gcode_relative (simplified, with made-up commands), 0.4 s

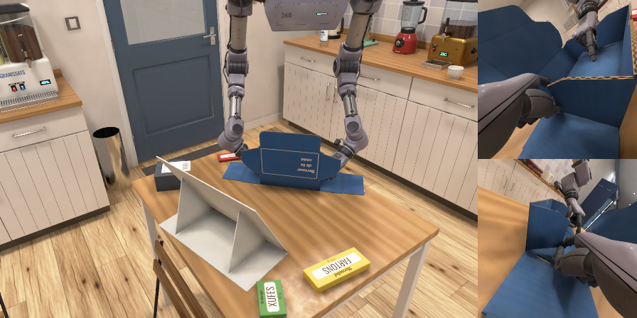R 146 -143 -7, 5 25 -97, 29 92 25, 0, tips 33 78 94, 26 110 121, 5 40 64, -11 37 59, -27 36 54. L 219 83 9, 16 -25 -95, -52 80 -30, 0, tips 33 -78 94, 26 -110 121, 5 -41 64, -11 -38 59, -27 -36 55. Base. Camera 1379 -161 810, -86 -6 -51, -5 100 -4

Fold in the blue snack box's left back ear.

T2 G91 G1 X0.7 Y-1.0 Z-0.3 A0.2 B0.0 C0.2 S0.0
T2 M100 (index) -0.1 2.4 0.9
